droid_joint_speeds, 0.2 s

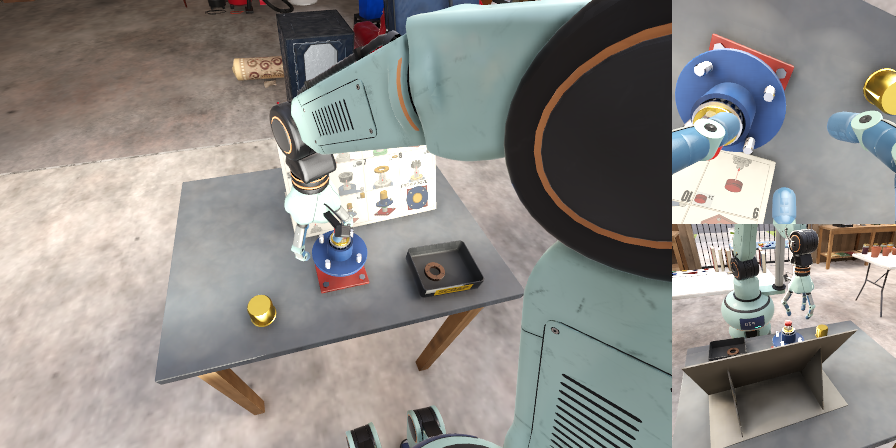R joints -21 10 105 -5 55 -59, 406 151 179, 1 0 -100, 14 99 0, 67, tips 0 -42 146, 36 21 147, -36 21 147. Torso joints 228. Base. Camera 50 193 650, 62 -15 -77, -23 -97 0

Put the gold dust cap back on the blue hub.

[-0.53, 0.06, 0.10, -0.11, -0.12, 0.60, 0.52, 0.000, 0.000, 0.000, 0.000, 0.000, 0.000, 0.000, 0.000, 0.000, 0.000, 0.000, 0.000, 0.00]
